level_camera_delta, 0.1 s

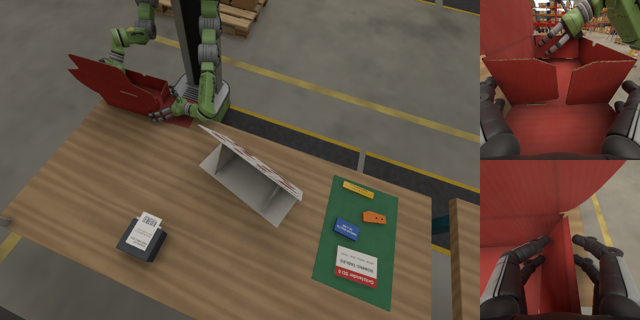R -589 866 789, -28 62 -74, -94 0 35, 33, tips 18 -22 147, 18 27 147, -18 27 147, -18 -34 147. L -350 886 753, -91 18 37, 37 0 93, 126, tips 18 95 131, 18 -96 133, -18 -96 133, -18 97 132. Base. Camera 1716, 4 89 45, 100 -4 0

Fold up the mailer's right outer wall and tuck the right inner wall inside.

R500500500500500500492t500505500i500495500m500495500r500500499 L500500500t500500500i500500500m500500500r500500500 B500500500
